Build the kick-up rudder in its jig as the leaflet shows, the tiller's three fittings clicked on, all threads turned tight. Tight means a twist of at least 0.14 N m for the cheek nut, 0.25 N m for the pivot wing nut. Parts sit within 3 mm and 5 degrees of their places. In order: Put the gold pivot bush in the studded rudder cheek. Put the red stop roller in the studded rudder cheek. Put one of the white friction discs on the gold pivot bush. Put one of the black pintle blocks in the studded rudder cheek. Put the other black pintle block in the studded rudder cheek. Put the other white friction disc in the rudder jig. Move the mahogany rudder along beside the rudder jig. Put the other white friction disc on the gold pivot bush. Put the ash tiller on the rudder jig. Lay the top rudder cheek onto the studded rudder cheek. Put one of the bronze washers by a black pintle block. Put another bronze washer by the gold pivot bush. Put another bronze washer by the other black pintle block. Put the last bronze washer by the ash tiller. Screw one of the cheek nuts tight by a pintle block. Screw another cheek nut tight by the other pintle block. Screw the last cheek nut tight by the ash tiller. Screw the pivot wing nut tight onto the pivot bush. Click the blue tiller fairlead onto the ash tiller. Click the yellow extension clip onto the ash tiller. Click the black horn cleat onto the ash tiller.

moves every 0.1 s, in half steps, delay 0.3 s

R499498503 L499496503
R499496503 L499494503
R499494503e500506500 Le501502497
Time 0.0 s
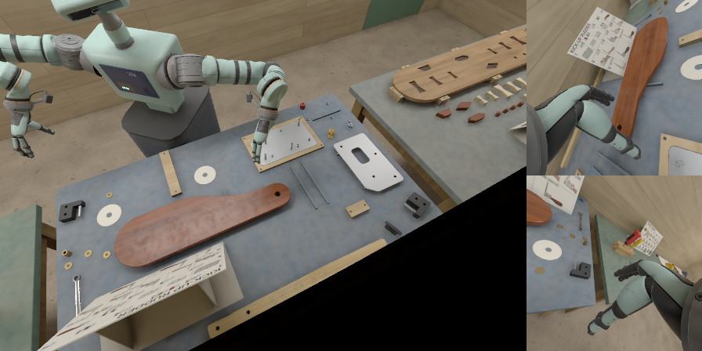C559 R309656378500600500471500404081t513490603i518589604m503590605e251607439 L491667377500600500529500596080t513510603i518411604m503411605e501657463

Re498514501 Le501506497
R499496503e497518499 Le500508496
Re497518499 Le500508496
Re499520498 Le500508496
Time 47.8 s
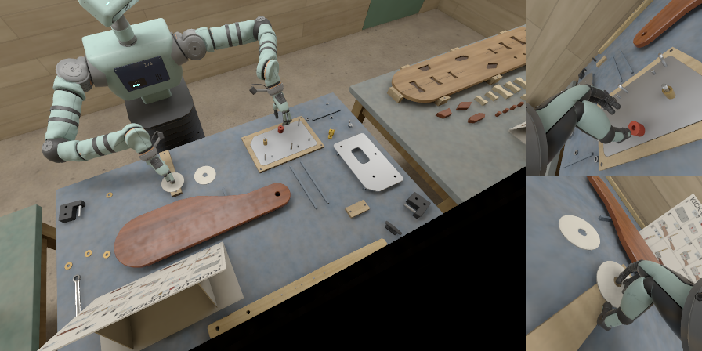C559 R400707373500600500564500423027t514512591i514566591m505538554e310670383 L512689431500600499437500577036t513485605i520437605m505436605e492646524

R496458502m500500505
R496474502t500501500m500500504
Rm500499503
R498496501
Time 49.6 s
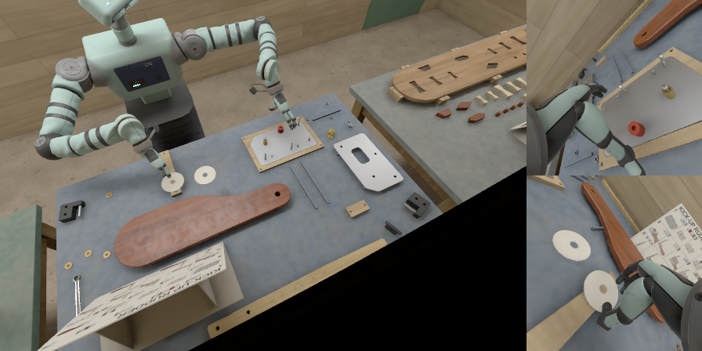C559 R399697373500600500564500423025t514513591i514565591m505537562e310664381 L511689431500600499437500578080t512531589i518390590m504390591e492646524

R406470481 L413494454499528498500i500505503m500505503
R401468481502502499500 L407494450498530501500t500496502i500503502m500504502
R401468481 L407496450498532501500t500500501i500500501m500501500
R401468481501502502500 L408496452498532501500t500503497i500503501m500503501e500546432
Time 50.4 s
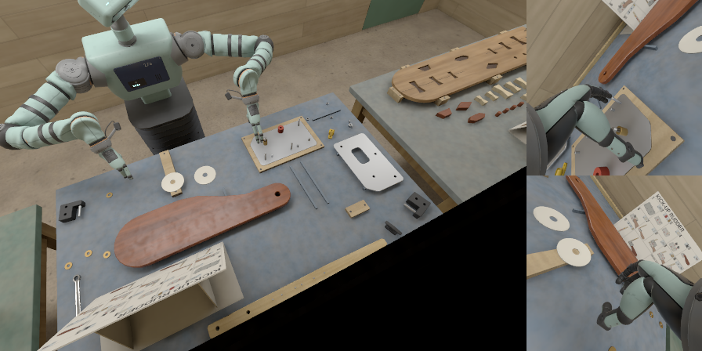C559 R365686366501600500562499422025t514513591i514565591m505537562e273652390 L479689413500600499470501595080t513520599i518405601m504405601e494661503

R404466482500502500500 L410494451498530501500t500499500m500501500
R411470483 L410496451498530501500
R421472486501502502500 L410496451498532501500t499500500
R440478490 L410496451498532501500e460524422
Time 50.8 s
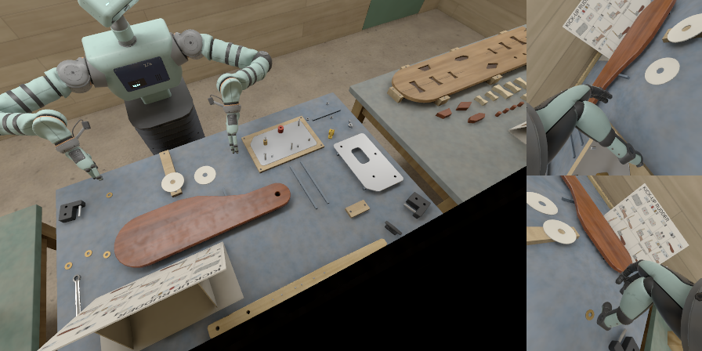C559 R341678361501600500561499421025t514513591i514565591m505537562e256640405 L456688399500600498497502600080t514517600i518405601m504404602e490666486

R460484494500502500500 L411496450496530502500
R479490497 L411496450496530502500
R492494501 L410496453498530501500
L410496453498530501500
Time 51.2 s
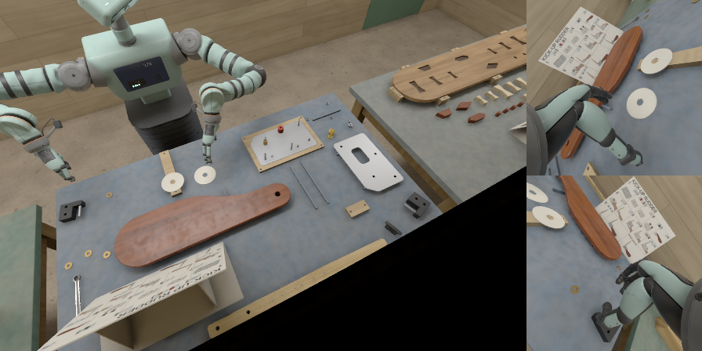C559 R327674358500600500560500420025t514513591i514565591m505537562e250627416 L436688388499600498521502598080t513517600i518405601m504405602e482670468

L412498452496530502500
L418510454496530502500
L429522460496528502500
L453534475498520501500e454530477
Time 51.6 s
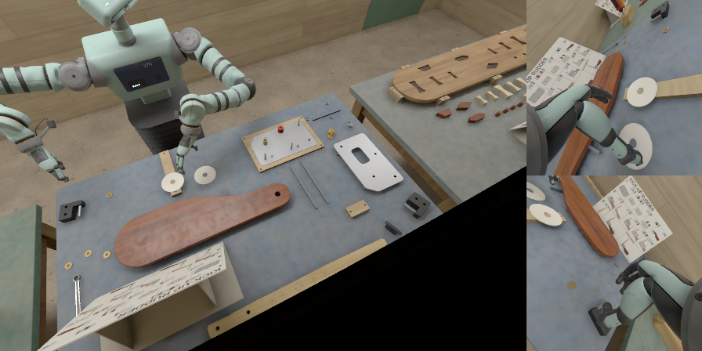C559 R326674358500600500560500420025t514513591i514565591m505537562e250626417 L418688377499600498541503591080t513517600i518405601m504405602e470670452

L481540491498512501500
L496526500498506501500
L503506501498502501500
hold
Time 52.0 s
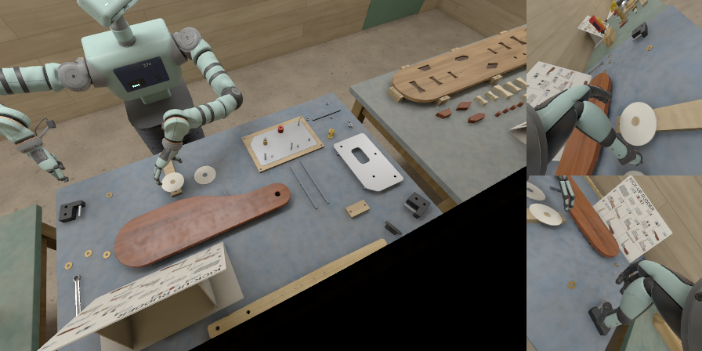C559 R326674358500600500560500420025t514513591i514565591m505537562e250626417 L405694370498600497557503582080t513517600i518405601m504405602e460675446

L501498502
hold
hold
hold
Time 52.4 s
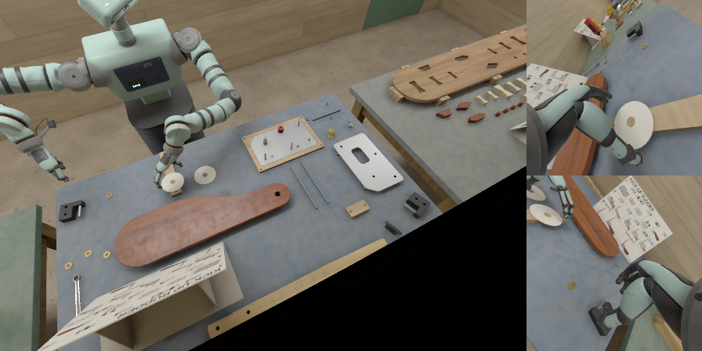C559 R326674358500600500560500420025t514513591i514565591m505537562e250626417 L405697369498600497558504581080t513517600i518405601m504405602e460676446

hold
hold
L502496505
R502496504
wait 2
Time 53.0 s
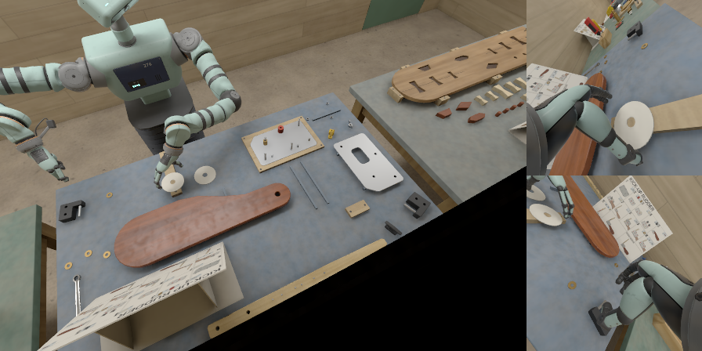C559 R326674358500600500560500420025t514513591i514565591m505537562e250626417 L405697369498600497558504581080t513517600i518405601m504405602e460676447

hold
L496510500
R500498504 L490524498
L492528497
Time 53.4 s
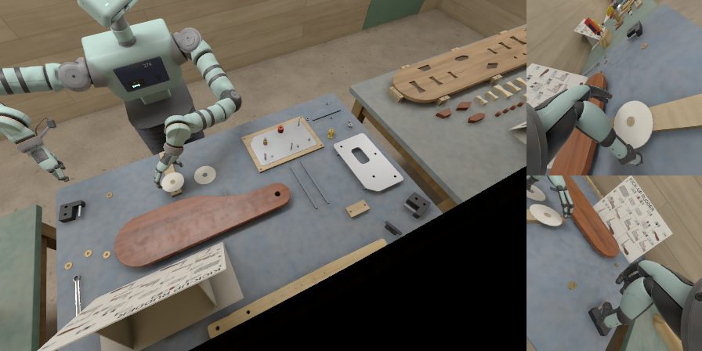C559 R327674358500600500560500420025t514513591i514565591m505537562e250626417 L405697369498600496558504581080t513517600i518405601m504405602e460676447

L497526499
L499520503
L499516503498500501500
L502514504
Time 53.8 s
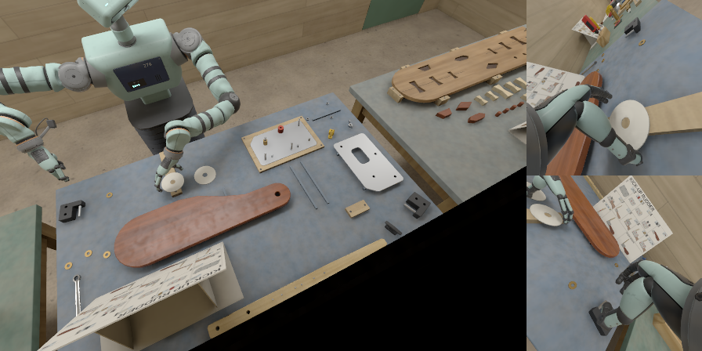C559 R326674358500600500560500420025t514513591i514565591m505537562e250626417 L403703368498600497558504581080t513517600i518405601m504405602e458680447

L502510504
L501504502
hold
hold
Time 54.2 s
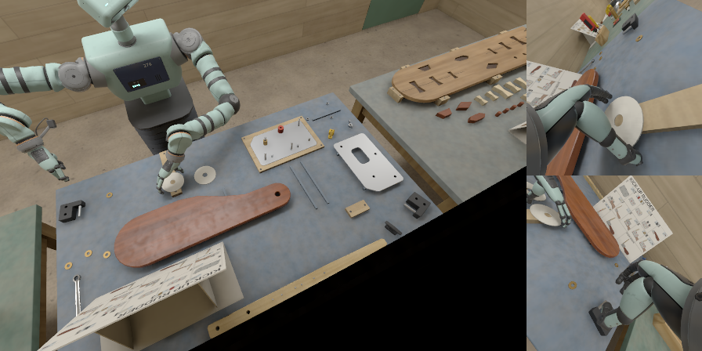C559 R326674358500600500560500420025t514513591i514565591m505537562e250626417 L403707368497600496558505581080t513517600i518405601m504405602e458682448

hold
Lt500496503i500505503m500504503
hold
Lt500495503i500506503m500504503
Lt500493503i500507503m500505502
Lm500506501
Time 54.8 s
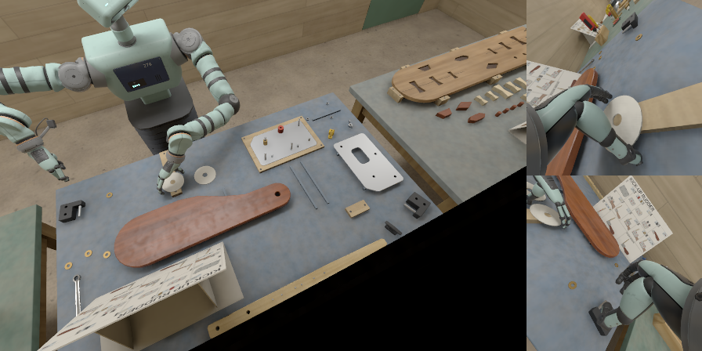C559 R326674358500600500560500420025t514513591i514565591m505537562e250626417 L403707368498600496558505581080t513515601i518406602m504406603e457682448

Lt500499500i500504501
Li500499500m500505500
Lt500497501i500501500m500499500
Lt500495502m500499500
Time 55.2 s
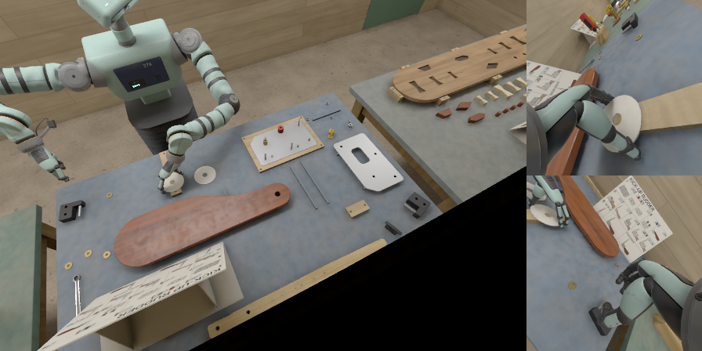C559 R326674358500600500560500420025t514513591i514565591m505537562e250626417 L403707368497600496558505581080t512511603i518412605m504412605e457682448

hold
hold
hold
L501494502
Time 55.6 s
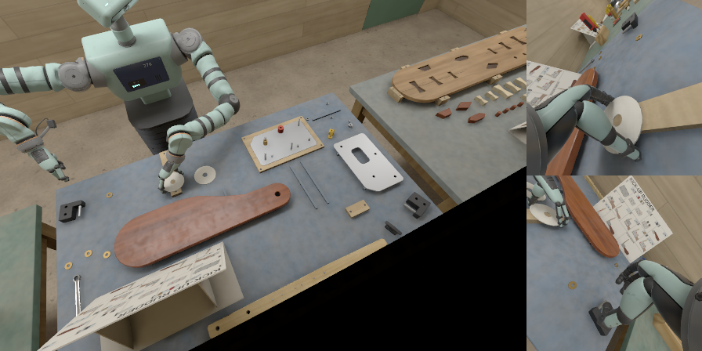C559 R326674358500600500560500420025t514513591i514565591m505537562e250626417 L403707368497600496558505581080t512512603i518413605m504413605e457682448

R501496502 L501488502
L499480503
L500474504
L502464504
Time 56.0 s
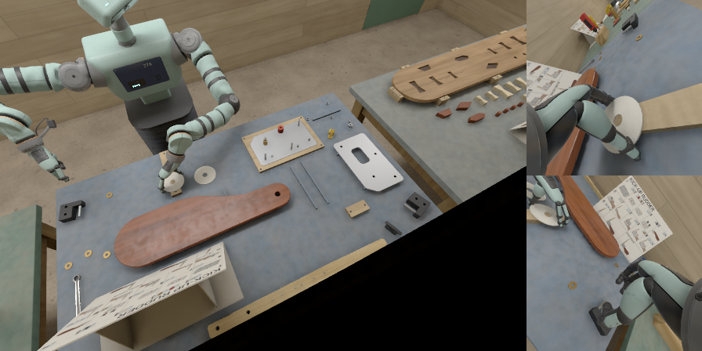C559 R326674358500600500560500420025t514513591i514565591m505537562e250626417 L403706368498600496558505581080t512512603i518413605m504413605e457681448

L502446504
L518436511500498500500
L547434525501496502500
L572446537501494502500
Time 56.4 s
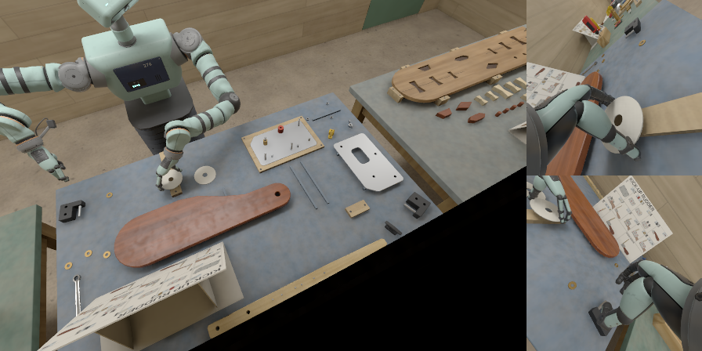C559 R326674358500600500560500420025t514513591i514565591m505537562e250626417 L404697369498600496558505581080t512512603i518413605m504413605e459677446

L589470545500492500500
L598488550500492500500e558502559
L600496551502492499500e554506565
L599498549502492499500
